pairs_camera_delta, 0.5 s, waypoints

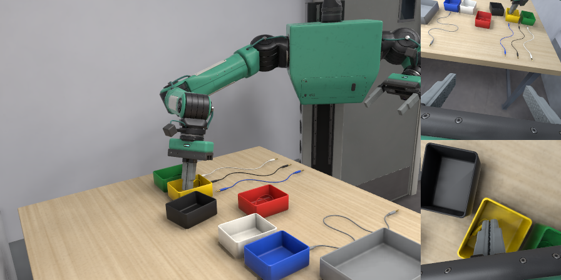R -60 121 1034, -9 100 2, -90 -9 42, 1. L 518 -100 1171, -72 67 -19, -46 -25 85, 110. Camera 467, -6 -95 -31

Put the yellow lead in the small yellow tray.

R: position x=+0 y=+7 z=+2 grip=-1 | L: position x=+0 y=+0 z=+0 rotation rx=-0.1 ry=+0.0 rz=+0.0
